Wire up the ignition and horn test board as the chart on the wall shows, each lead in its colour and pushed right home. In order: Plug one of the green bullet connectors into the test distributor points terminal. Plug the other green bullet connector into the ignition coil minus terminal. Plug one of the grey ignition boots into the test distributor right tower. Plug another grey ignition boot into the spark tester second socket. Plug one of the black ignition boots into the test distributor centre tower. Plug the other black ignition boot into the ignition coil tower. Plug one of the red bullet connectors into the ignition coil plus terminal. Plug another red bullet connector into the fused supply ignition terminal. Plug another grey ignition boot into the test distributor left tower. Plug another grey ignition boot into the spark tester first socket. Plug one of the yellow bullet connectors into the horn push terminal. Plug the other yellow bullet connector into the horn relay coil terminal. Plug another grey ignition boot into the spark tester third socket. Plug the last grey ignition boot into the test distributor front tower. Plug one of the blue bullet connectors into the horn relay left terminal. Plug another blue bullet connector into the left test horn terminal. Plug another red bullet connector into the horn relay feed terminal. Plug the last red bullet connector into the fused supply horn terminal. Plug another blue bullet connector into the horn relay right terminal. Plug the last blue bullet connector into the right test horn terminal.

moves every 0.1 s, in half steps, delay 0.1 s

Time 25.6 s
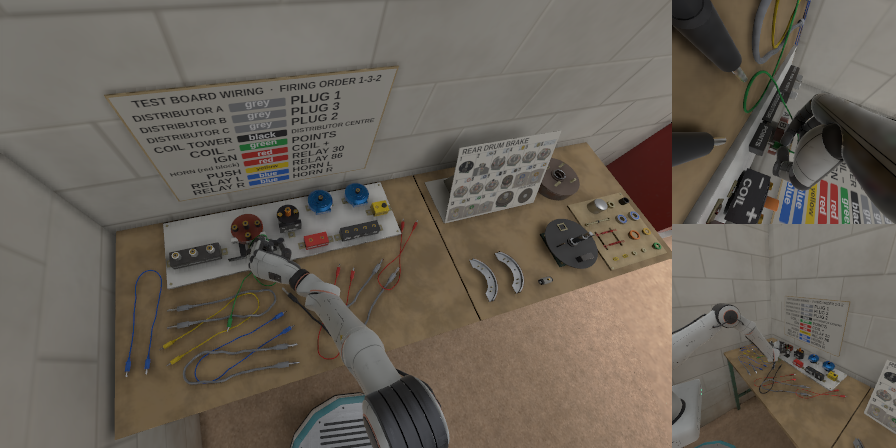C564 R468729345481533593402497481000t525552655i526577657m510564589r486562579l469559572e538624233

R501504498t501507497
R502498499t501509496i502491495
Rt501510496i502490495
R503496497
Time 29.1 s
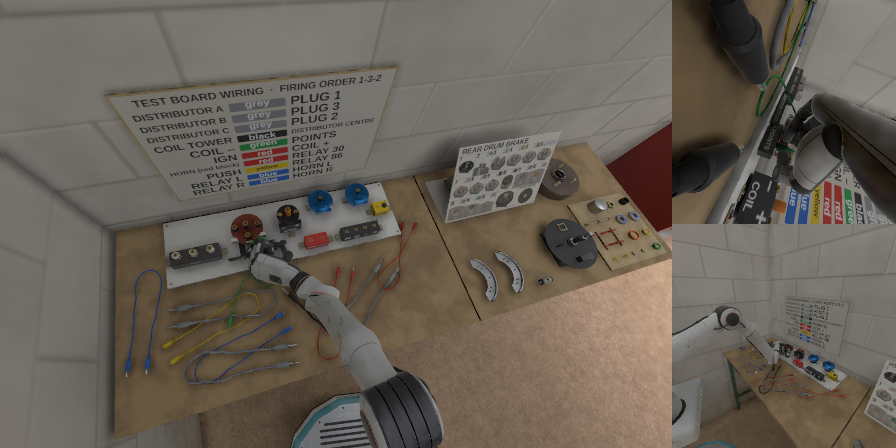C564 R468733344481532593402496481008t523545655i525588657m509562597r486559585l469557577e537627234

Rt501501500m500500503r500501505l501500505
R501496498498500501500m500501503r500500503l501500502
R502494493491500498500r500500503l501500502
R502490487485500498500r500499502l500500502
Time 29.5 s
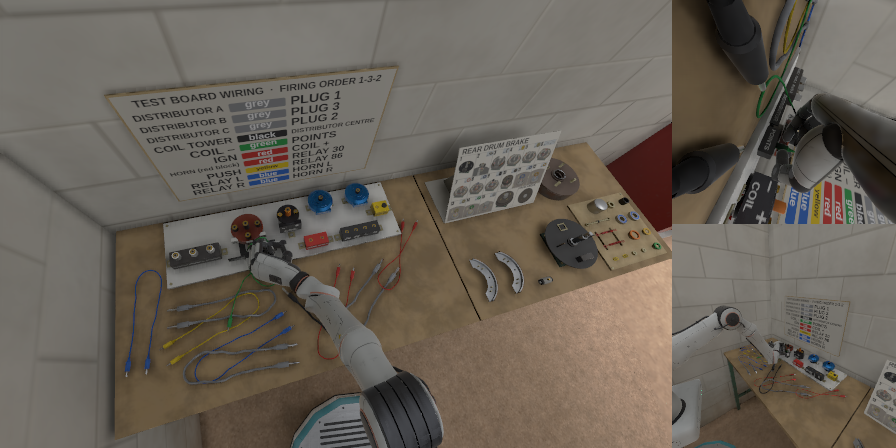C564 R468733344481533593402496481007t524546655i525587657m509561604r486558592l470556583e537627234

R504484478476500496500m500500501
R506482469467500493500r500499501
R508474462462500492500
R510472455460500493500
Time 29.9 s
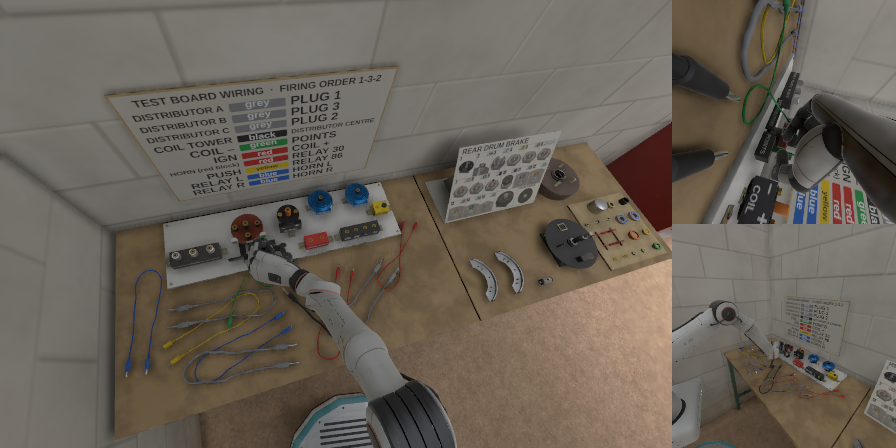C564 R469732339482549586402496482007t524546655i525587657m509562605r486557594l470555585e539620230

R512470455467500495500
R512470461482500497500
R511462459
R511444445
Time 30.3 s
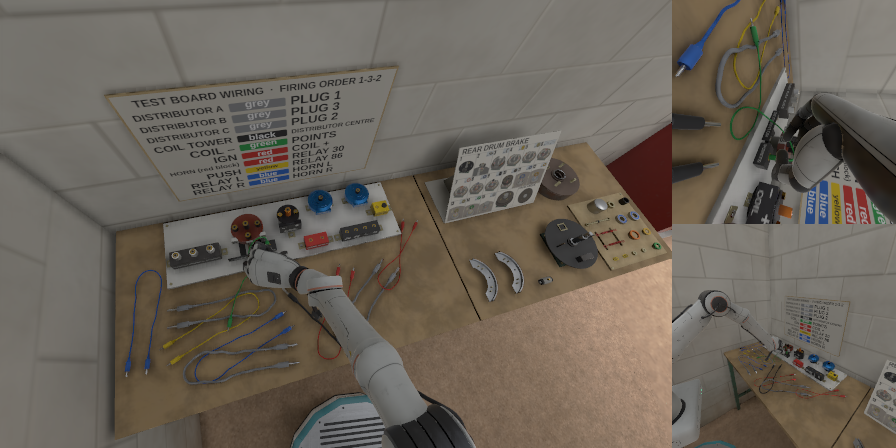C564 R471727330485566574402497483007t524546655i525587657m509562605r486557594l470555585e541610223

R512426432
R513418430
R513426436
R511444451
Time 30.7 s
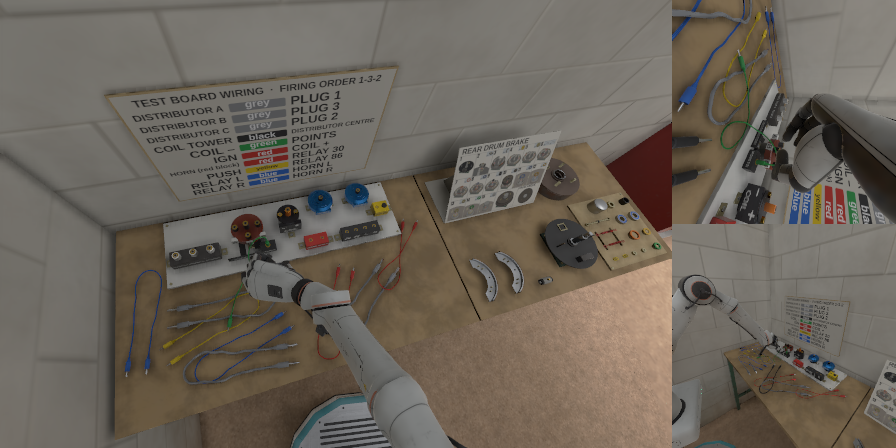C564 R474712317485566574402497483007t524546655i525587657m509562605r486557594l470555585e545596211

R505468467
R502486485
hold
hold
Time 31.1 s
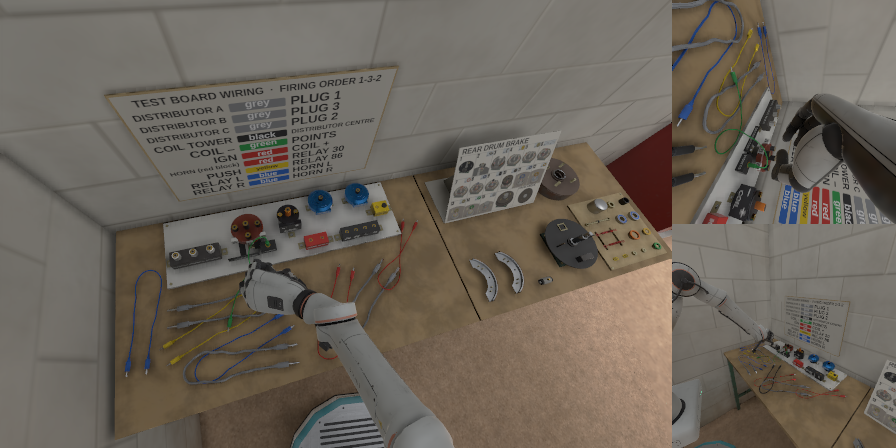C564 R475704310485566573402497483007t524546655i525587657m509562605r486557594l470555585e548590202

hold
B501498500
B507490500
B516477500
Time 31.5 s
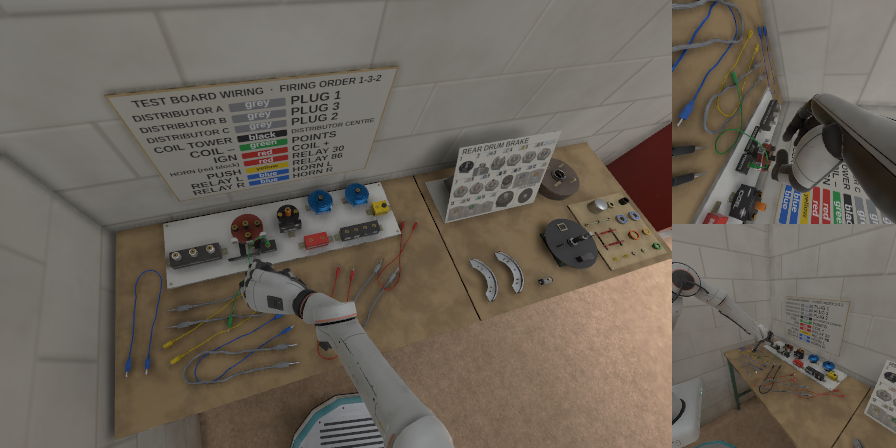C564 R475705310485567573402497483007t524546655i525587657m509562605r486557594l470555585e548590202

R507498502 B524466500
B529458500
B531455501
B531456501
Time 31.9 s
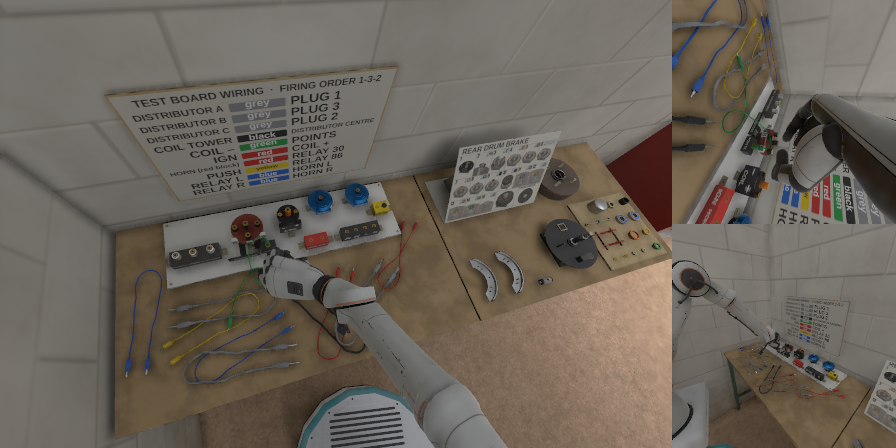C564 R488704320485567573401497483007t524546655i525587657m509562605r486557594l470555585e561590212

B527461500
B520471500
B510484500
hold
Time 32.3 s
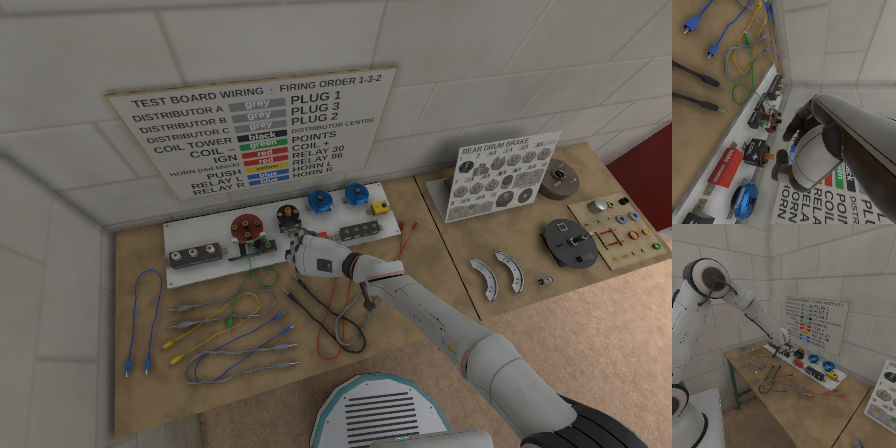C564 R504705333485567573402497482007t524546655i525587657m509562605r486557594l470555585e577590226

hold
hold
hold
hold
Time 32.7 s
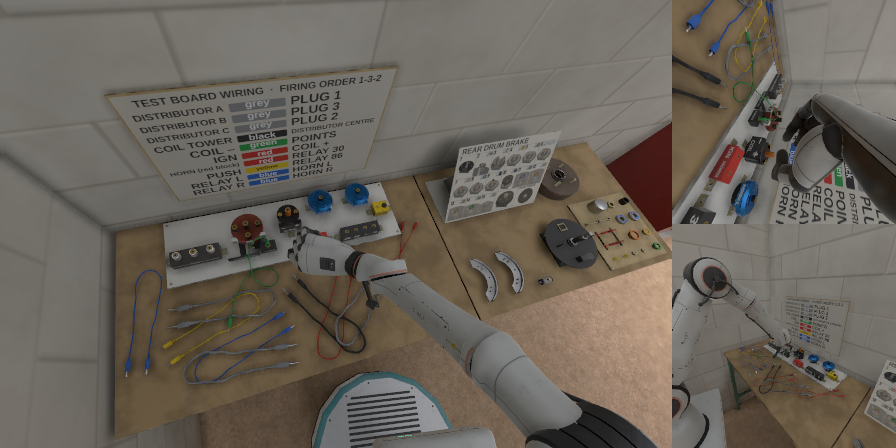C564 R504704333485567573402497483007t524546655i525587657m509562605r486557594l470555585e578590226

hold
hold
R491502496505494496500
R480508495512488492500
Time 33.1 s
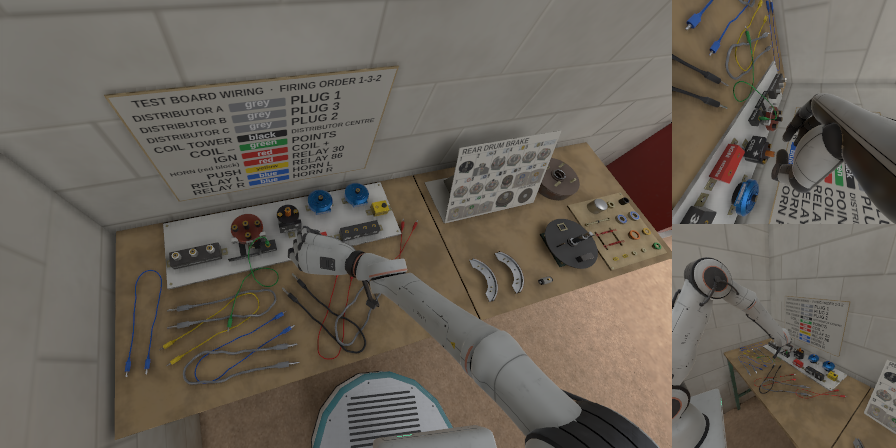C564 R504705334485566573402497482007t524546655i525587657m509562605r486557594l470555585e578590226

R480510495521476488500
R486508496530466481500
R491504496536460479500
R491502496536460479500
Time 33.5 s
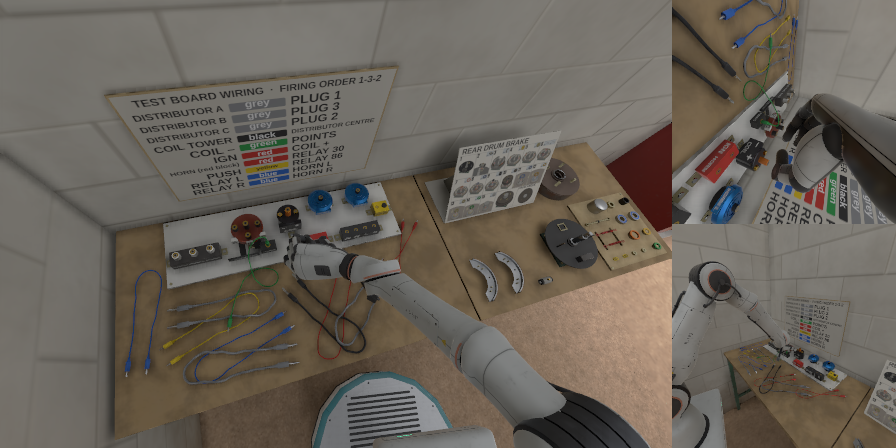C564 R500706333476554580408514464007t524546655i525587657m509562605r486557594l470555585e576592228

R493504496536460481500
R493504496534460482500
R494504493536460481500
R494502493536462481500
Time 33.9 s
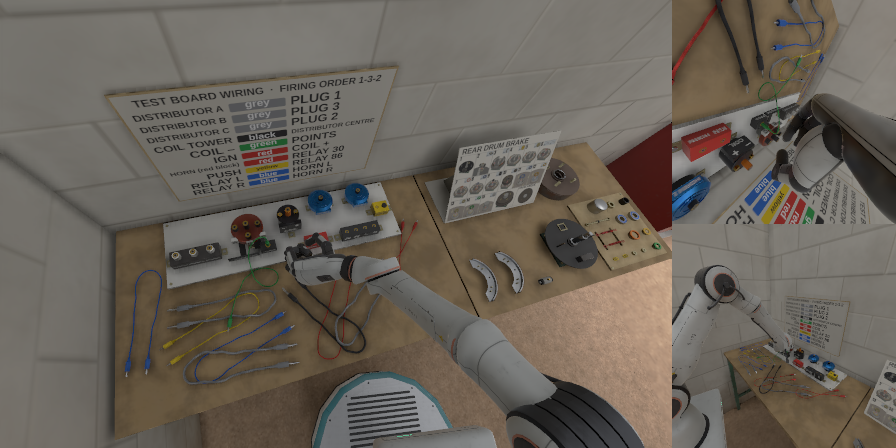C564 R496706333458536583426539445007t524546655i525587657m509562605r486557594l470555585e575594231

R494504493536460481500
R494504493536460481500
R494504493536462481500
R493504496537462483500
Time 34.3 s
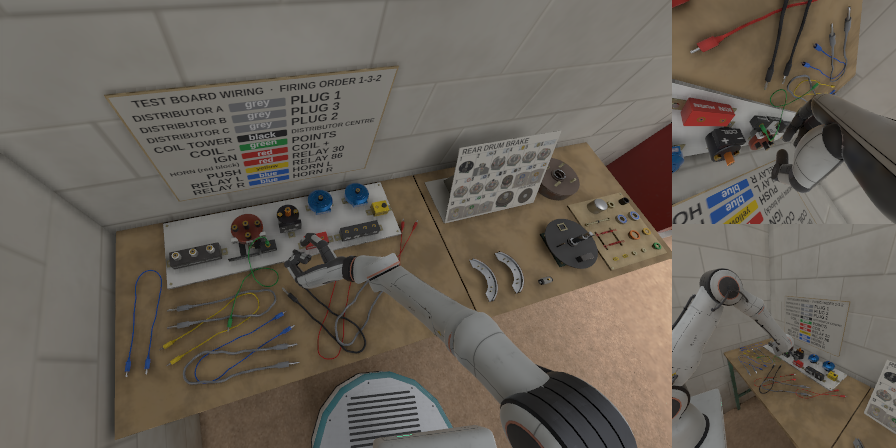C564 R493707331437521575451564441007t524546655i525587657m509562605r486557594l470555585e575595234

R493504498537462483500
R493504498538464481500
R493502498538464481500
R493502498539464483500
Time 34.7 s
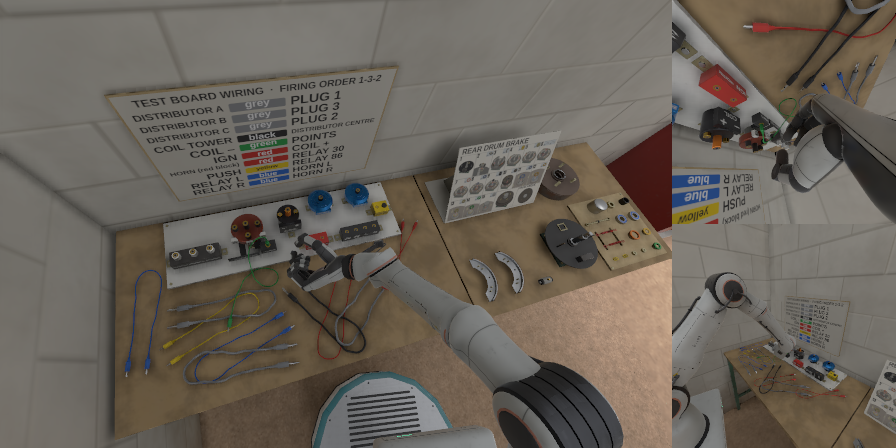C564 R490708330420511559477585453007t524546655i525587657m509562605r486557594l470555585e575598236

R492500502539462483500
R492500500539462483500
R492498500537464485500
R492498500537462485500
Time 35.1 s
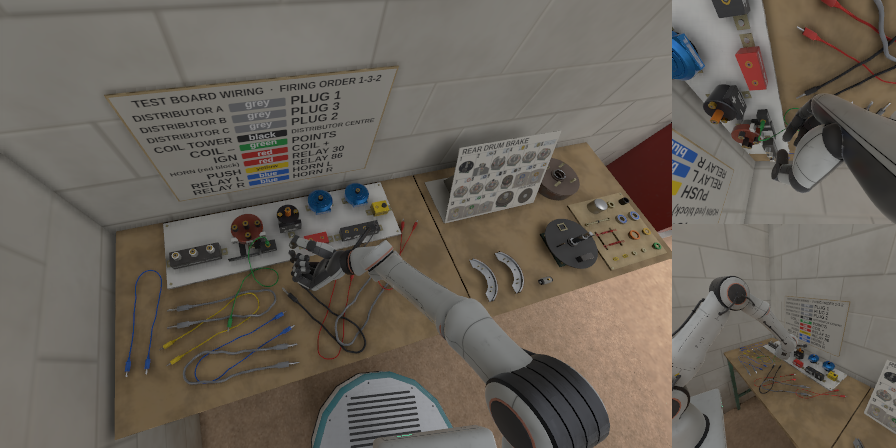C564 R487708329407508535500597477007t524546655i525587657m509562605r486557594l470555585e574600239

R492498500537462485500
R491500498539462485500
R489498497540462487500
R489496499538462487500
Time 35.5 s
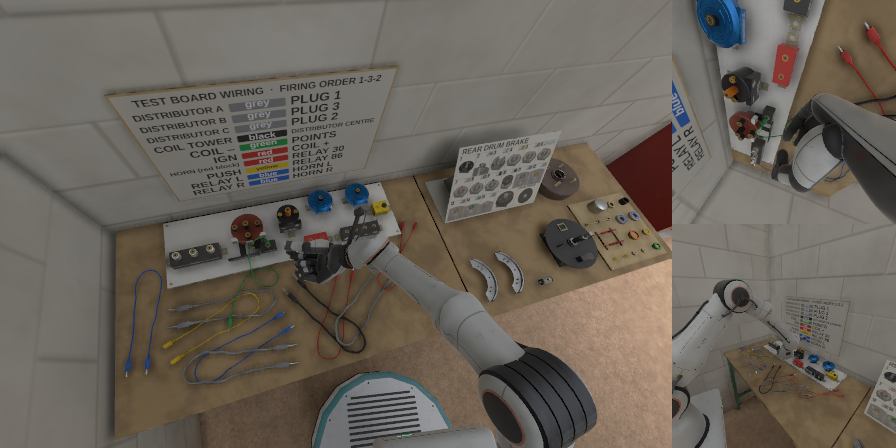C564 R485709328401512509513599508007t524546655i525587657m509562605r486557594l470555585e573602241

R489498499538462487500
R489496497538462487500
R489496497538462487500
R487496498538460489500
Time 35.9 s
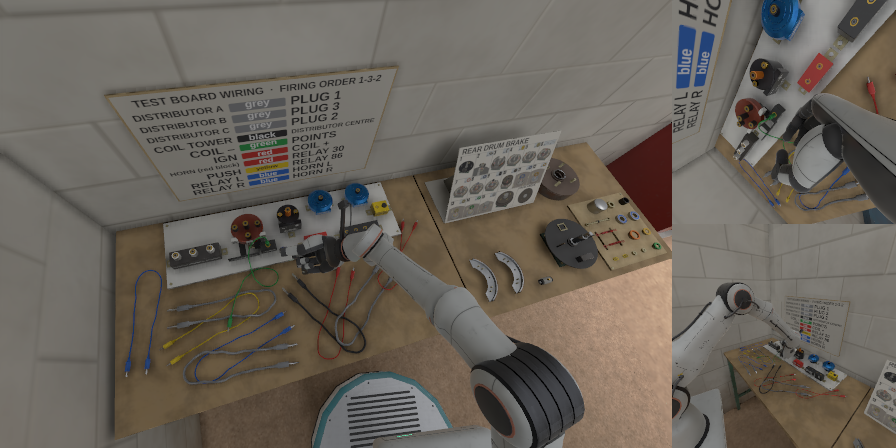C564 R482709326404522484514590540007t524546655i525587657m509562605r486557594l470555585e572604243

R487496498538460489500
R485496498540462488500
R485494498540462488500
R485492498538460487500
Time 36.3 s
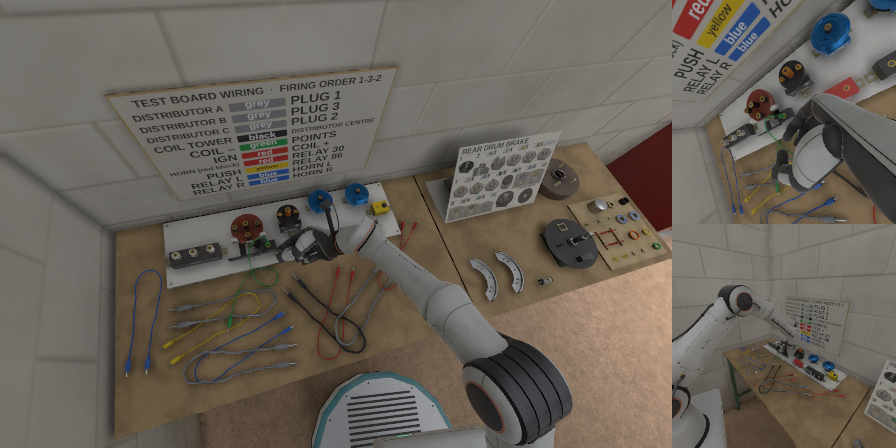C564 R479710325415538465505573568007t524546655i525587657m509562605r486557594l470555585e570606244

R485490498538460487500
R482492497538460487500
R482492495536460488500
R482492497537460490500
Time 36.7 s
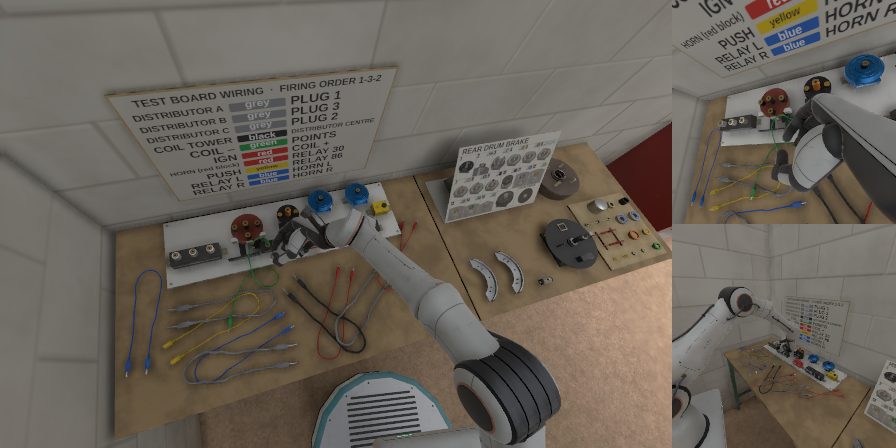C564 R476710325432558454486551585007t524546655i525587657m509562605r486557594l470555585e568607244

R482494497538460489500
R482498495538460487500
R482500495536460488500
R482504495534458488500
